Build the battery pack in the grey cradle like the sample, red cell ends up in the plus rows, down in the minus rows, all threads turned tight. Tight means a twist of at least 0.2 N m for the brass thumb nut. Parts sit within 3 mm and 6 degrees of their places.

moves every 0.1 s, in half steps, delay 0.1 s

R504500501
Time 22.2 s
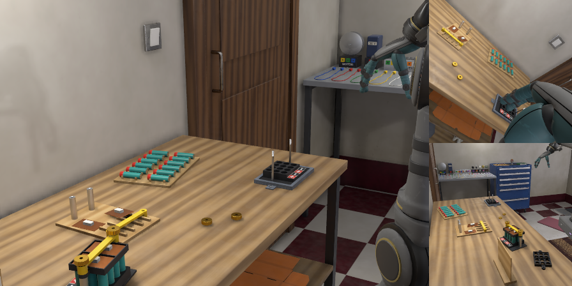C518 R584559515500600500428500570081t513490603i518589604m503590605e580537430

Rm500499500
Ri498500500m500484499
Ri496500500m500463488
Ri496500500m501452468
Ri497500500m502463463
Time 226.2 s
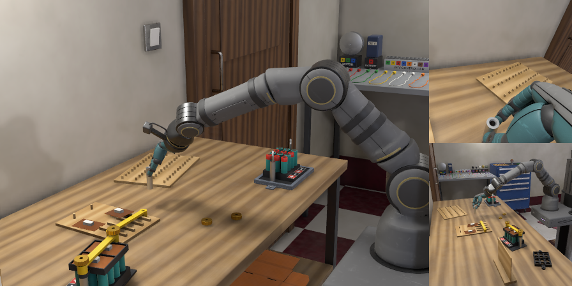C518 R457618566450587498496500600003t513527604i514549605m506538553e553555512

hold
hold
R516488512501498496500
R536474523501496490500
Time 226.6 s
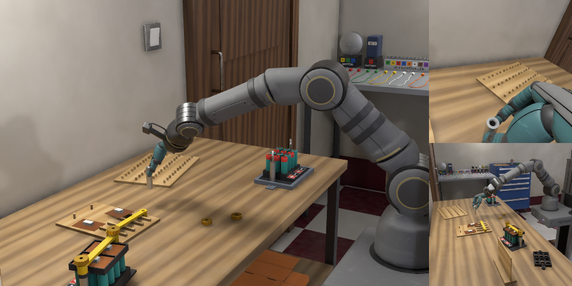C518 R457618566450587498496500600003t513527604i514549605m506538553e553555512

R561456543502492483500
R582448556501488477500
R601450567502486473500
R613456575501484472500
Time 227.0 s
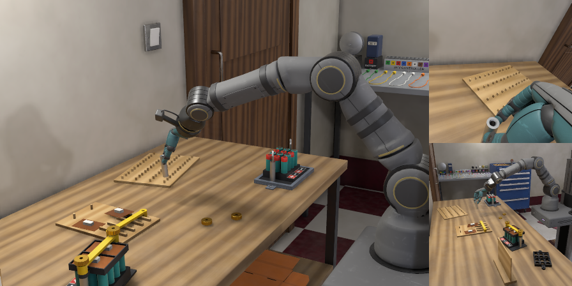C518 R468611573459591497491500600003t513527604i514549605m506538553e559551515

R619468580502484473500
R622476583503482476500
R623484581503482481500
R626486581503482487500
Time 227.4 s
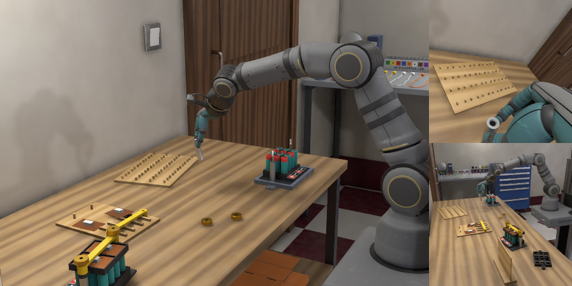C518 R489606587474597495481500598003t513527604i514549605m506538553e570546518

R626488581501484493500
R626488581501484498500t502510497i501491497
R626488581499482504500
R627488582496482510500
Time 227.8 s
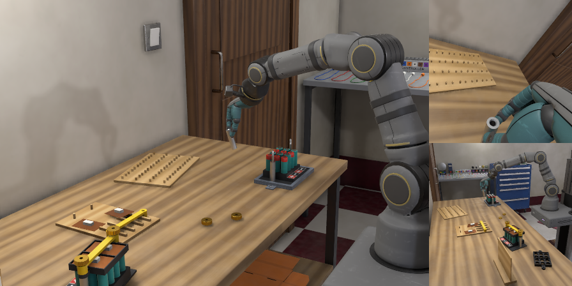C518 R511604601478597493471500596003t513528604i514549605m506538553e580543520

R629488584494482516500
R629490584493482520500
R624490580490484523500
R617490576489484525500
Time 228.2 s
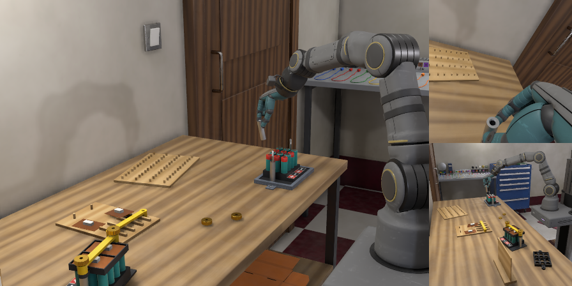C518 R530602613472595488463501593003t514528604i514549605m506538553e589543526

R607492569489486525500e561542567
R595496562490486523500e557546566
R568512544494490516500
R537526524496494510500
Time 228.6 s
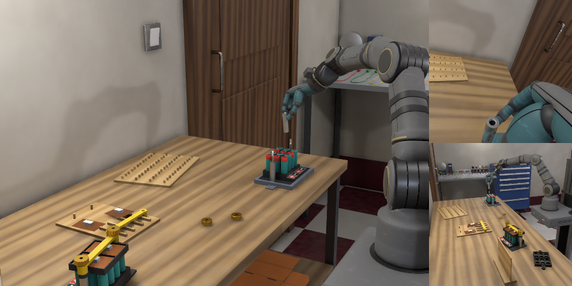C518 R551600626458588478453500589003t514528604i514549605m506538553e599550537

R513528509497498503500
hold
hold
hold
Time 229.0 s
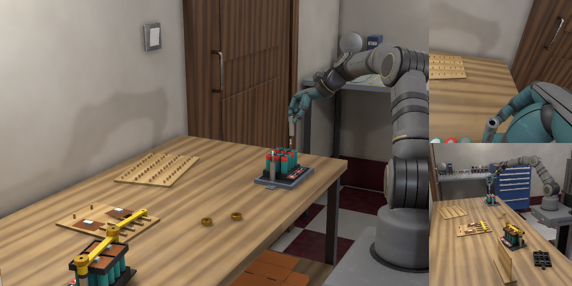C518 R554604628456587476452500588003t514528604i514549605m506538553e603553541

hold
hold
R497500500
R496500499
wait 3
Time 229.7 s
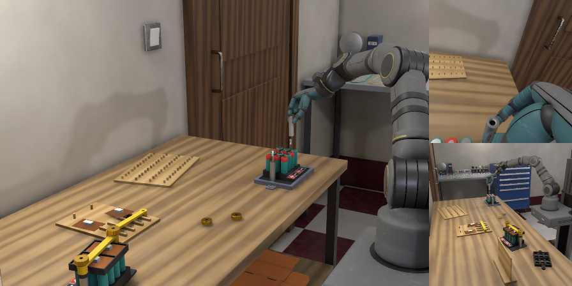C518 R554604628456587476452500588003t514528604i514549605m506538553e602553541

hold
R499502502503500503500
R499504502505500504500
R499508502
R499510502
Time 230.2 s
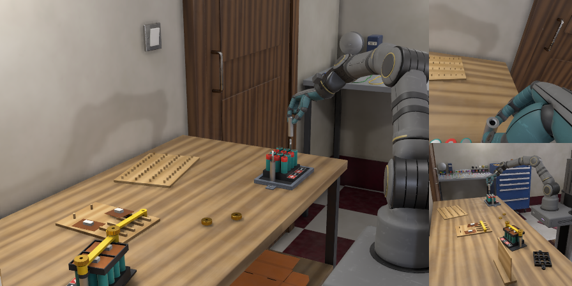C518 R554605628455586477452498588003t514528604i514549605m506538553e603553541

R499510502
R499508502
R500508500
R498508499
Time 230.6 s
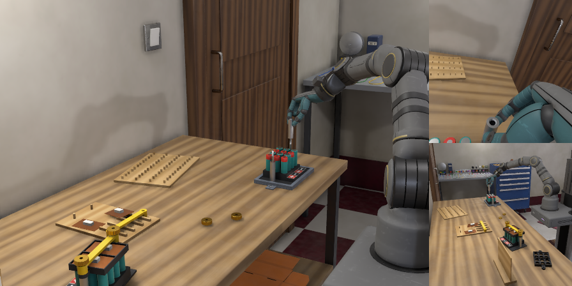C518 R554606629455586478452498588003t514528604i514549605m506538553e603553542

R498510499
R499510502
hold
hold
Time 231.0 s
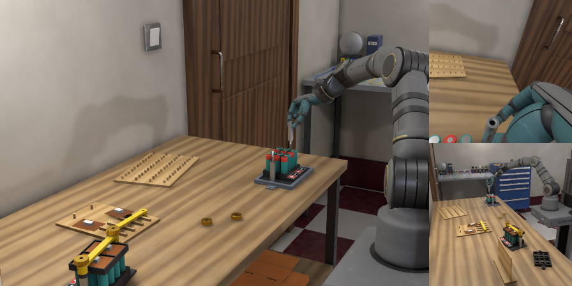C518 R554608628455586478452498588003t514528604i514549605m506538553e603554542

hold
R498506499
R498516499
R498530499
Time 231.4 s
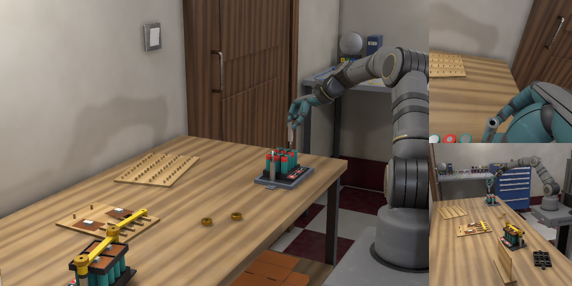C518 R554608629455586478452498588003t514528604i514549605m506538553e603554542

R500540500
R500548500
R500556500
R500560500
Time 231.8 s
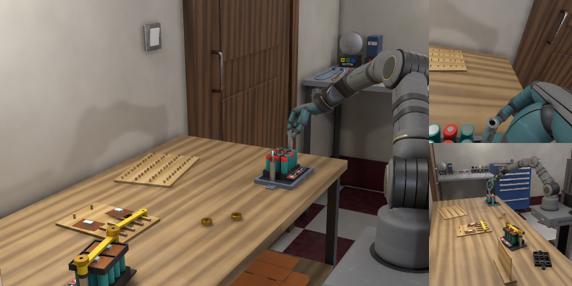C518 R554616628455586477452498588003t514528604i514549605m506538553e604555543

R500558500
R500550500
R499538502
R499526502
